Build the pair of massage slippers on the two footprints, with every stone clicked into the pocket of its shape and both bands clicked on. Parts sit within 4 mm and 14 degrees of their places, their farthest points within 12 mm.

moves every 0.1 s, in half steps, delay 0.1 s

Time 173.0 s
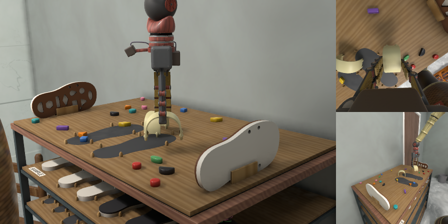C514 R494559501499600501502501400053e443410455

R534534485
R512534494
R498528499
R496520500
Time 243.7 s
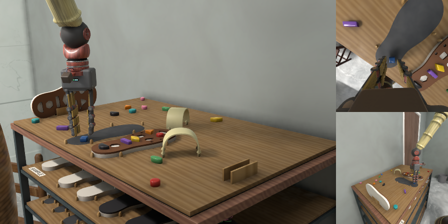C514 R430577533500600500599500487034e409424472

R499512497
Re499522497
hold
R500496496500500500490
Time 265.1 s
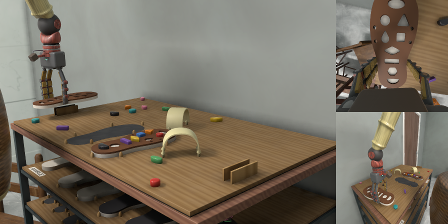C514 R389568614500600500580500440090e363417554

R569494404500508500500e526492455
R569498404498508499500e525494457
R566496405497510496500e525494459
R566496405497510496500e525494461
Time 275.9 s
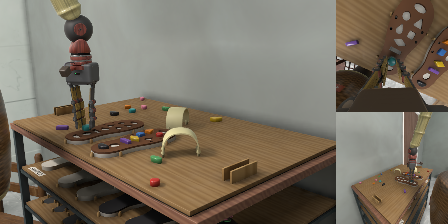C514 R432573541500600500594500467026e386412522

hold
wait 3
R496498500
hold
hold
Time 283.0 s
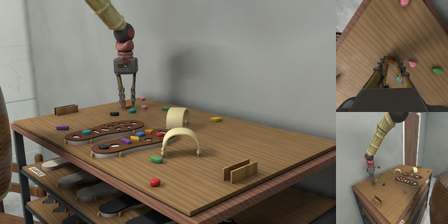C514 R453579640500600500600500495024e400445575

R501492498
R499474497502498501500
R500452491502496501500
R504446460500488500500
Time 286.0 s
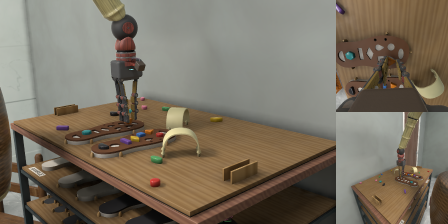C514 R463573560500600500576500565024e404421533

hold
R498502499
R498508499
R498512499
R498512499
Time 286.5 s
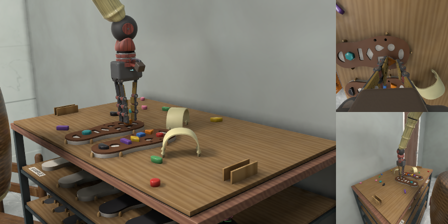C514 R463574560500600500576500565024e404422533

R498514499
R498514499
R497500501501502498500
R496488498
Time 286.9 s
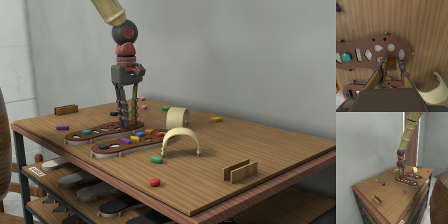C514 R463577560500600500576500565024e406424534

R498484499
hold
R497490501
hold
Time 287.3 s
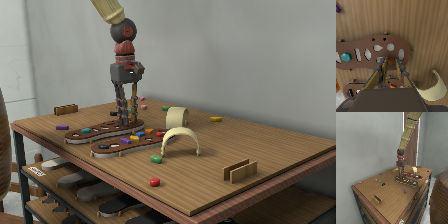C514 R463575560501600500577499564024e405423533

hold
hold
R496502498499500502510
R496508498499500502506
hold
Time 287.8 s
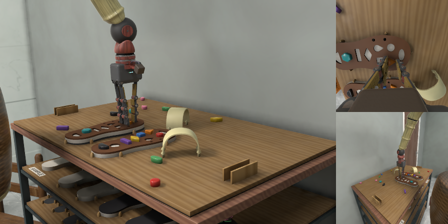C514 R463575560501600500577499564024e405423533

R497502501
hold
hold
R498496499
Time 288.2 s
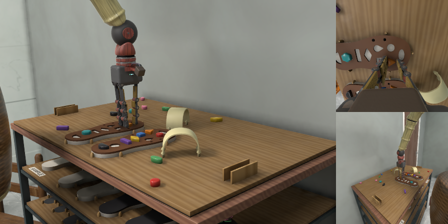C514 R463577560500600500577500564030e406424534

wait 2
R502470501500498500500
R513446504500494500504
R547434514501484498500
R577444524500474500500
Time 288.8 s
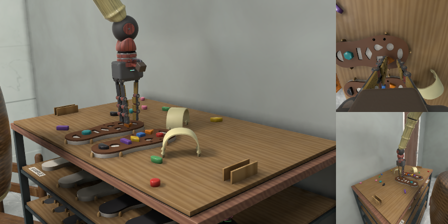C514 R464572560500600500575500566030e404421533

R602452532500468500500
R609460533500468500500
R609474531500468500500
R608486530501468498500
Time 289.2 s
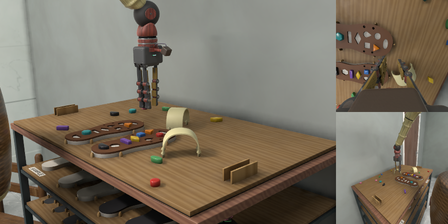C514 R483562566500600500560500580034e411424535

R608496530501468498500
R609498533501468498500
R609506533501468498500
R604516533502468496500
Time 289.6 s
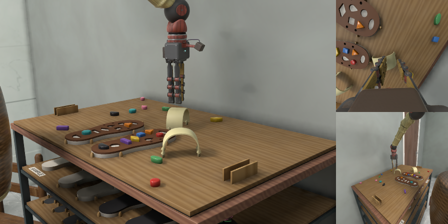C514 R506561573499600500541501591034e424436538

R591528528502470496500
R577536524502474496500
R565536518501478498500
R557532516501482498500
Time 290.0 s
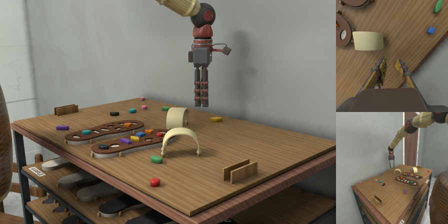C514 R527566579499600500520500598034e437457542

R541522511502486496500
R522512506502492496500
R505500503
R496496500499498497500
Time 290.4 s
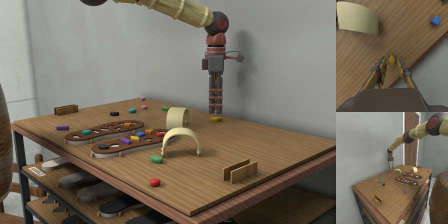C514 R536572582499600500510500600034e442473544

hold
hold
hold
hold
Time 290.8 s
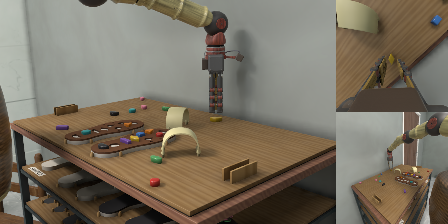C514 R537572582500600500509500600034e442473544

hold
hold
R492494498
hold
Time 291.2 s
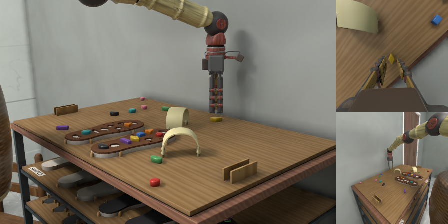C514 R537572582500600500509500600034e442473544

hold
Re506538501
hold
hold
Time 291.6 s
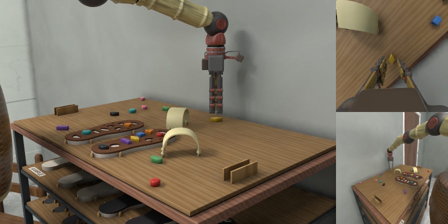C514 R536572582500600500509500600034e442473544

R499510497500506500500
R501526498500508500481
R499534497500506500500
R498524499
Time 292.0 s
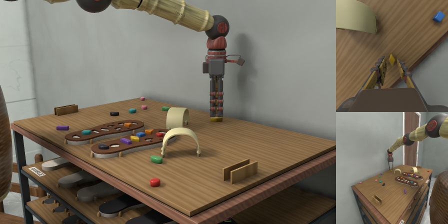C514 R537576582500600500513500599034e443477544

hold
R492498498
R492494498
R492496498500500500488
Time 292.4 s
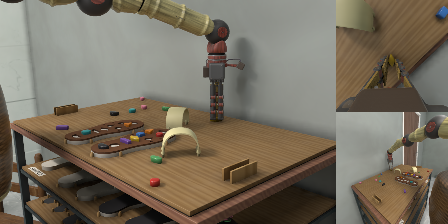C514 R537579582500600500513500599022e443480544

hold
R495496497
R490480497500502500500
R486456497500504500500
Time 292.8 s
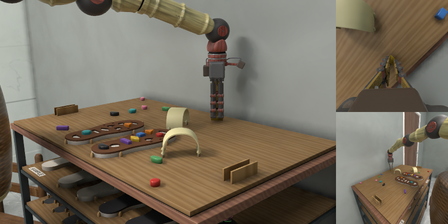C514 R537578582500600500513500599011e443480544

R478448494500506500500
R478468494
R487490496
hold
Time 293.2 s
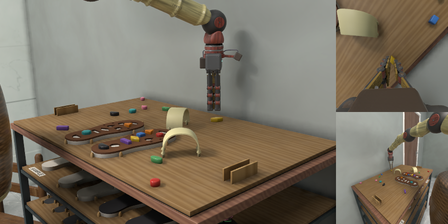C514 R534571581500600500516500599010e441469543

R496498500500500500535
R496492500
R494484499
R495482497
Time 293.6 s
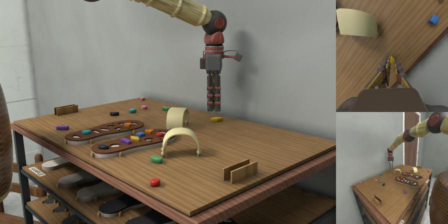C514 R535571581500600500516500599010e441470543

hold
hold
hold
hold
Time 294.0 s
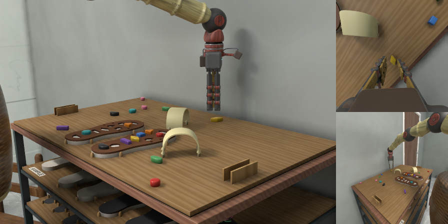C514 R535570581500600500516500599038e441469543

hold
hold
R496498500500506500488
R500502500500514500500
R504506502500522500500
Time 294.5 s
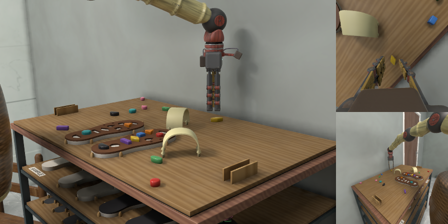C514 R535570581500600500518500598045e441469543

R506506501499524497500
R504506502498522499500
R502502501500516500500
R498498499501510498500
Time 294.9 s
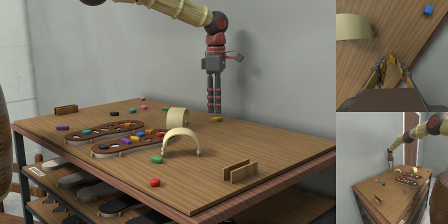C514 R537572581500600500533500594033e442473544

R496498498501506498500
hold
hold
R495512497
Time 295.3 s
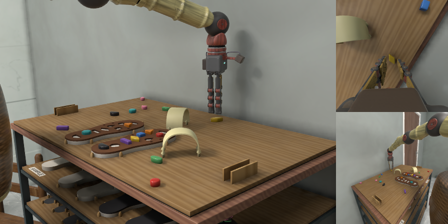C514 R537572582500600500538500593033e442474544

R493526497
R491532496
R495522497
R495510497
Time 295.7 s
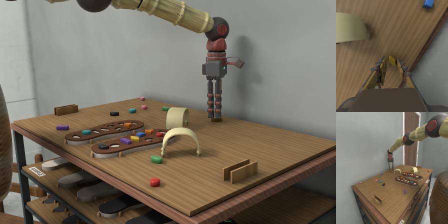C514 R537577581500600500538500593033e443477544

hold
R496494500
R494494499500498500477
R494496499
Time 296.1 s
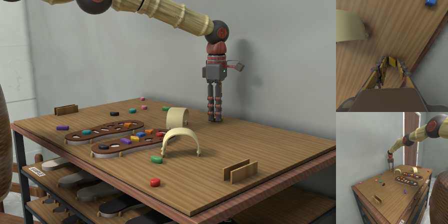C514 R537579581500600500538500593033e443479544

hold
hold
hold
hold
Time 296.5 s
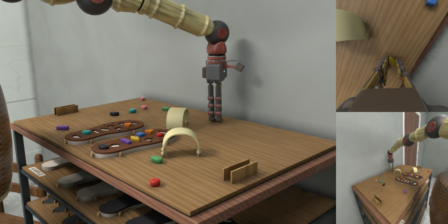C514 R537579581500600500537500593021e443479544

hold
hold
R494490499
R492470498500502500500
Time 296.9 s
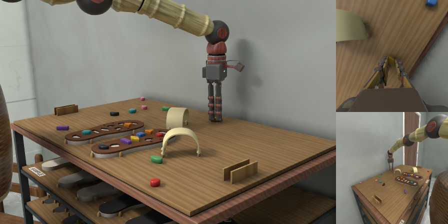C514 R537579581500600500537500593021e443479544

R487446496500506500500
R467438491500512500500
R445444485500516500500
R430450479500520500500
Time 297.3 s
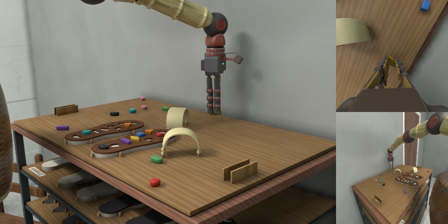C514 R535572581500600500541500591021e441469543

R417448475500526500500
R403452471499530502500
R391464467498530504500
R388482466498530504500
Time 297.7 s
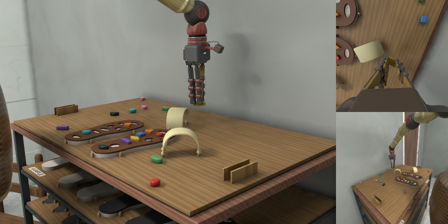C514 R518562576501600501556499583021e430444540

R388494466499530502500
R388498466499530502500
R387502467499530502500
R387508467499530502500
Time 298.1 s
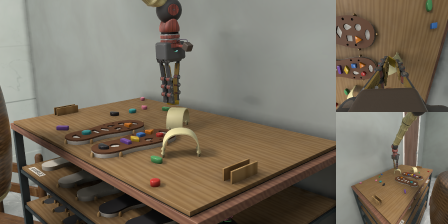C514 R496560568501600500572499569021e417428536

R387516467499530502500
R390522466499530502500
R390526466501530503500
R392526465501530503500
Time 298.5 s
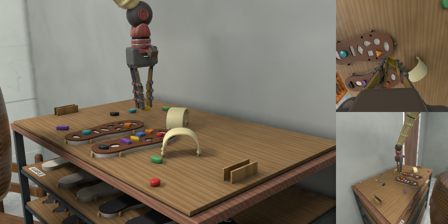C514 R473564562501600500586499552021e405419532

R394526466499530502500
R399524469499528502500
R418522476499524502500
R440518482499518502500
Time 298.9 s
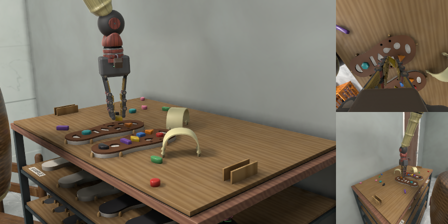C514 R452570555501600500595499532021e397415530

R465512490
R485504495500504500500
hold
hold
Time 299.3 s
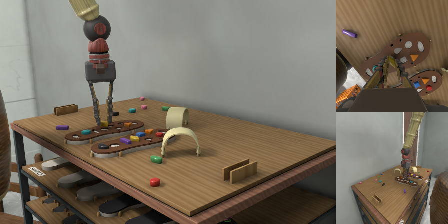C514 R443573553500600500597500524021e394415530

hold
hold
R498498499
hold
R501498498
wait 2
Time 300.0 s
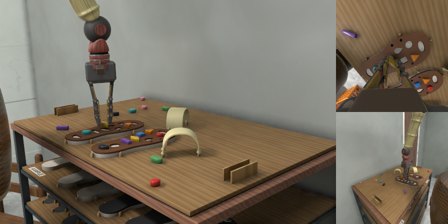C514 R444573552500600500597500524021e394415530

hold
R496502500
R496508500
R496512500
R498512499
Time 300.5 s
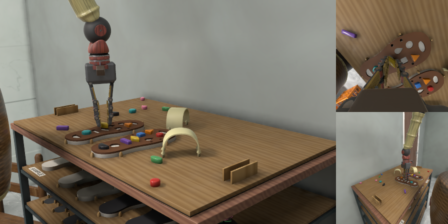C514 R443574552500600500597500524021e395415530

R500514500
R500516500
R498506499
R496488498
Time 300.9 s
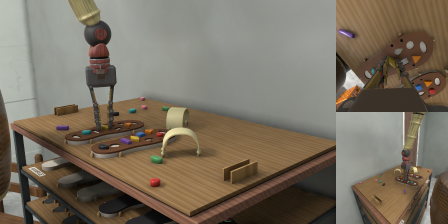C514 R443577552500600500597500524021e397417531

R496484498
R496484498
hold
R498492499
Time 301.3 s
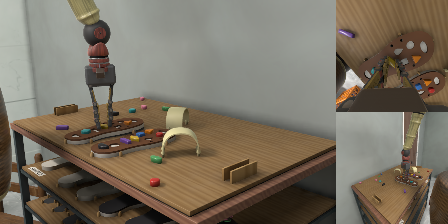C514 R443576552501600500597499524021e395416530

hold
hold
R498502499500500500510
R498508499500500500506
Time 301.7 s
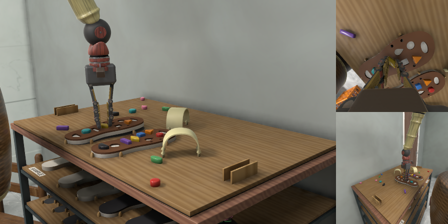C514 R443575552500600500597500524021e395416530

R498508499
hold
R496498498
hold
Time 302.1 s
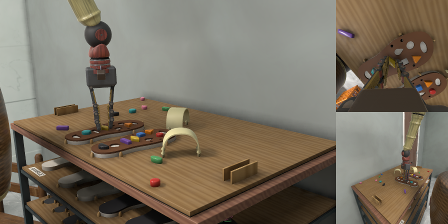C514 R443577552500600500597500524025e397417531

hold
hold
hold
hold
R498472504500498500500
